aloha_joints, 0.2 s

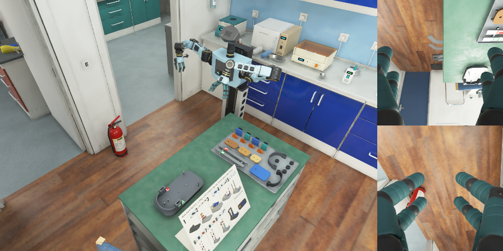R joints 97 115 -73 138 -74 108 130, 251 -400 175, 0 0 -100, 26 97 0, 37, tips 19 -26 131, 19 27 131, -19 27 131, -19 -27 131. L joints 150 58 -117 127 -77 80 153, 430 194 281, 48 -1 -87, 3 100 0, 112, tips 19 66 131, 19 -66 131, -19 -66 131, -19 66 131. Torso joints 691. Base. Camera 1639 1092 1314, -53 -52 -67, -70 71 -1
[2.617, 1.015, -2.041, 2.221, -1.345, 1.396, 2.663, 1.00, 0.019, 0.066, 0.131, 0.019, -0.066, 0.131, -0.019, -0.066, 0.131, -0.019, 0.066, 0.131, 1.691, 2.010, -1.276, 2.409, -1.297, 1.877, 2.267, 0.33, 0.019, -0.026, 0.131, 0.019, 0.027, 0.131, -0.019, 0.027, 0.131, -0.019, -0.027, 0.131, 0.691, 0.000, 0.000, 0.000]

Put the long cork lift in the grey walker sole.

[2.620, 1.020, -2.028, 2.187, -1.320, 1.415, 2.600, 0.98, 0.019, 0.060, 0.131, 0.019, -0.060, 0.131, -0.019, -0.060, 0.131, -0.019, 0.060, 0.131, 1.691, 2.008, -1.276, 2.408, -1.298, 1.877, 2.268, 0.34, 0.019, -0.027, 0.131, 0.019, 0.027, 0.131, -0.019, 0.027, 0.131, -0.019, -0.027, 0.131, 0.691, 0.000, 0.000, 0.000]
